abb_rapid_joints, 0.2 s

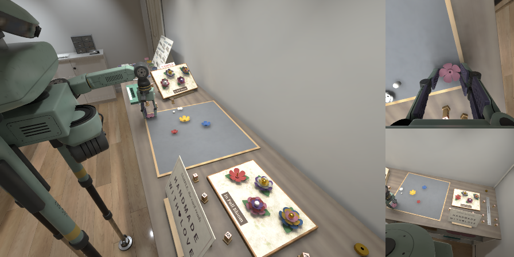R joints -112 99 79 117 77 96 103, 486 334 896, 0 0 -100, -94 34 0, 45. Torso joints 617. Base. Camera 397 -567 1406, 29 76 -58, 92 -38 -4
MoveAbsJ [-111.8,99.1,78.9,117.0,76.8,95.6,103.0], vmax, fine, tool0;
g_MoveTo 45.4;
Set_torso [616.6];
Set_base [0.0,0.0,0.0];

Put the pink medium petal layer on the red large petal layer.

MoveAbsJ [-111.7,100.1,77.2,116.2,75.1,96.8,103.2], vmax, fine, tool0;
g_MoveTo 45.2;
Set_base [-0.1,0.1,0.0];
